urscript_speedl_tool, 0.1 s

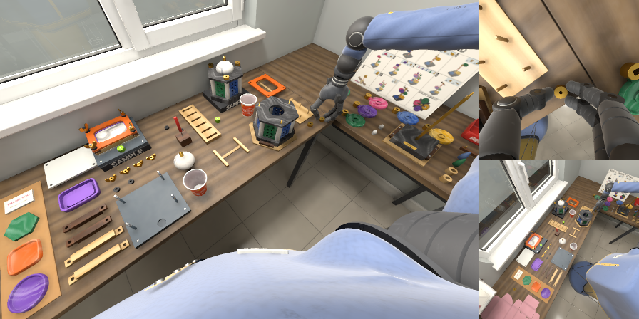R 397 621 668, 0 100 -1, 100 0 -2, 20, tips 0 -21 174, 15 22 177, -15 22 176. Base. Camera 648, 0 83 56, 100 0 0

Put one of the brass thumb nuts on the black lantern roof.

speedl(in_tool([0.000, -0.002, 0.026, 0.00, 0.00, 0.00]), a=5)
rq_move(202)
set_thumb([0.000, 0.000, 0.000])
set_index([0.000, 0.000, 0.000])
set_middle([0.000, 0.000, 0.000])
set_base([0.000, 0.000, 0.00])
